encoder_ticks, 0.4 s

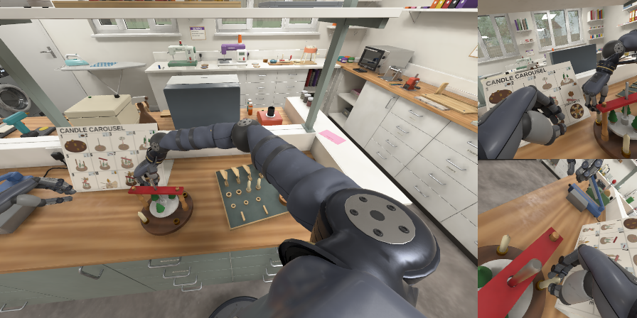R joints 82 21 -99 60 104 -43 -25, 665 -61 99, -2 -3 -100, 54 84 -4, 5, tips 15 36 125, 25 55 126, 6 57 125, -10 43 56, -22 42 51. L joints 64 32 -53 52 122 -61 -42, 684 152 212, -9 -62 -78, -69 60 -40, 5, tips 15 -37 125, 21 -57 126, 4 -57 126, -12 -57 122, -28 -60 109. Torso joints 781. Base. Head -41 43. Camera 112 -55 638, 55 -48 -68, -66 -75 0
2978,2290,922,2732,3230,1555,1759,5,15,36,125,25,55,126,6,57,125,-10,43,56,-22,42,51,2780,2416,1445,2635,3436,1352,1574,5,15,-37,125,21,-57,126,4,-57,126,-12,-57,122,-28,-60,109,781,0,0,2048,1577,2537

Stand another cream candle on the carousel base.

2964,2286,925,2721,3228,1561,1749,0,17,47,122,23,48,123,6,53,124,-10,43,56,-22,42,51,2780,2416,1445,2635,3436,1352,1574,5,15,-36,125,21,-57,126,4,-57,126,-12,-57,122,-28,-59,109,781,0,0,2048,1578,2537
